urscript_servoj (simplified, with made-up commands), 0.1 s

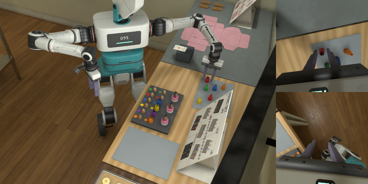R joints 124 52 -109 118 -68 88 132, 381 -220 176, 0 0 -100, -94 -34 0, 57. L joints 107 108 -109 110 84 -89 -36, 277 548 32, 0 0 -100, 62 78 0, 42. Torso joints 295. Base. Camera 1446 -227 1223, -68 17 -71, 22 98 2
right: servoj([2.1621, 0.9135, -1.9088, 2.0591, -1.1942, 1.5395, 2.3061])
right: rq_move(141)
left: servoj([1.8622, 1.8855, -1.9089, 1.9148, 1.4653, -1.5472, -0.6253])
left: rq_move(172)
set_torso([0.295])
set_base([0.000, 0.000, 0.0000])

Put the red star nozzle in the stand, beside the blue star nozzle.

left: servoj([1.8413, 1.8841, -1.9393, 1.9115, 1.4535, -1.4940, -0.6242])
set_base([0.000, 0.000, -0.0001])
